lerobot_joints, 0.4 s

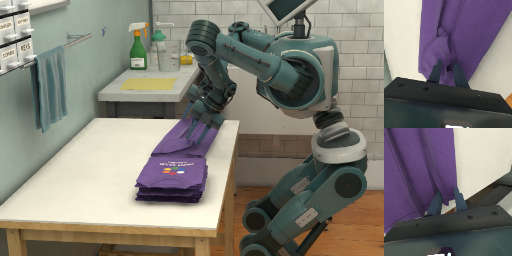R joints 106 52 -122 133 -130 67 3, 430 -193 786, 53 -1 -85, 85 0 53, 28. L joints 121 20 -130 137 -121 63 33, 373 92 797, 51 -1 -86, -86 2 -51, 28. Torso joints 250. Base. Camera 114 1966 1406, 13 -95 -29, -99 -13 -2
{"right_j1.pos": 106.4, "right_j2.pos": 51.8, "right_j3.pos": -122.4, "right_j4.pos": 133.0, "right_j5.pos": -130.0, "right_j6.pos": 67.2, "right_j7.pos": 2.6, "right_grip.pos": 26, "left_j1.pos": 121.5, "left_j2.pos": 20.0, "left_j3.pos": -130.3, "left_j4.pos": 137.1, "left_j5.pos": -121.3, "left_j6.pos": 63.1, "left_j7.pos": 33.4, "left_grip.pos": 26, "t1.pos": 249.6, "forward.pos": 0.0, "left.pos": 0.0, "turn_left.pos": 0.0}

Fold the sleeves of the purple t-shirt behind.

{"right_j1.pos": 108.8, "right_j2.pos": 50.9, "right_j3.pos": -120.4, "right_j4.pos": 128.1, "right_j5.pos": -110.8, "right_j6.pos": 66.7, "right_j7.pos": -8.1, "right_grip.pos": 26, "left_j1.pos": 122.9, "left_j2.pos": 22.7, "left_j3.pos": -127.8, "left_j4.pos": 134.7, "left_j5.pos": -103.7, "left_j6.pos": 58.1, "left_j7.pos": 21.0, "left_grip.pos": 26, "t1.pos": 249.5, "forward.pos": -0.2, "left.pos": -0.1, "turn_left.pos": 0.0}
